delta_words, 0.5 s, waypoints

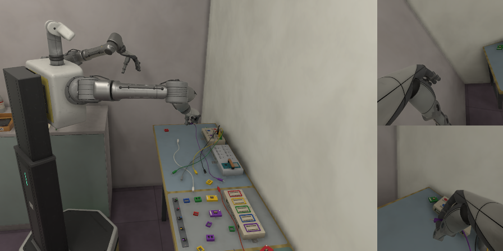R 57 803 1733, -6 96 26, 88 -7 47, 0, tips 18 40 122, 19 61 123, 7 48 68, -11 47 60. L -353 566 2030, 0 100 0, -71 0 -71, 104, tips 9 10 133, 25 -112 135, 7 -113 135, -11 -113 131. Base. Camera 901, 2 42 91, 100 -5 0

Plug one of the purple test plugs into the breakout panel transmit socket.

R right 54 up 32 near 6 tipnear 26 ccw 4 tipright 18t503522490i504480488m500500500r500500500 L right 0 tipaway 0 B500500500
